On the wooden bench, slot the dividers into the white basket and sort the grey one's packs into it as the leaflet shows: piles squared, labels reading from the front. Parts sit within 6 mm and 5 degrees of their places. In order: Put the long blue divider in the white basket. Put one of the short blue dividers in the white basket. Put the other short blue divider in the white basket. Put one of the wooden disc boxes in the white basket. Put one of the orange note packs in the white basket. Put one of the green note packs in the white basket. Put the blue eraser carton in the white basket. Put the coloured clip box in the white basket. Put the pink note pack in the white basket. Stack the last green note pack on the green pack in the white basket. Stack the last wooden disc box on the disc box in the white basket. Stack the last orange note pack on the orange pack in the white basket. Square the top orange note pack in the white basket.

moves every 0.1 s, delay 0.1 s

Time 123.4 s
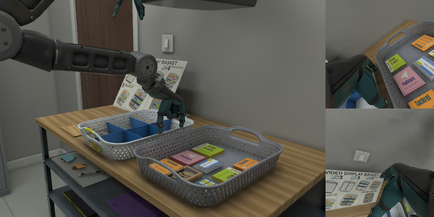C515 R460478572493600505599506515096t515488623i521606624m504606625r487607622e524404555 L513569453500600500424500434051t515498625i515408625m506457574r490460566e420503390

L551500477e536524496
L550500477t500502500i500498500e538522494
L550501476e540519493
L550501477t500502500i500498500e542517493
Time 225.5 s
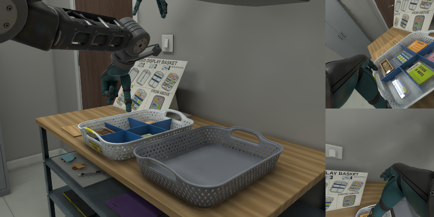C515 R485478544493600505599506515096t515488623i521606624m504606625r487607622e548404528 L468550450500600500561500421070t515512623i515396624m506457574r490460566e435488352

hold
hold
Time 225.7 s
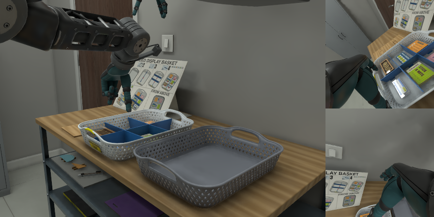C515 R485478544493600505599506515096t515488623i521606624m504606625r487607622e548404528 L468550450500600500561500421070t515512623i515396624m506457574r490460566e435488352

hold
hold
hold
hold
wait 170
done
